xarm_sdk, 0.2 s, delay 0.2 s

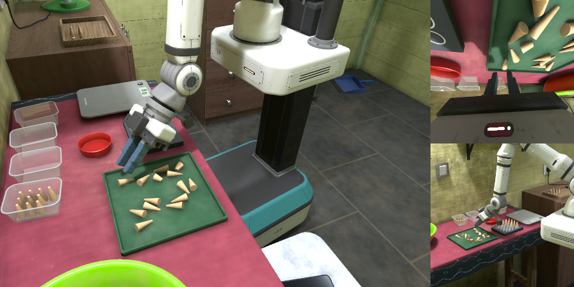R 582 214 49, 68 8 -73, -13 99 -1, 20. Base. Camera 715 721 506, -46 -64 -62, -83 56 4
arm.set_servo_cartesian([582.4, 213.7, 48.9, -179.3, 43.0, -172.0])
arm.set_gripper_position(153)
base.move(0.0, 0.0, 0.0)

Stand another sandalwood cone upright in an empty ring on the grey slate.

arm.set_servo_cartesian([590.2, 222.0, 42.9, -180.3, 47.9, -181.7])
base.move(-0.1, 0.0, 0.0)
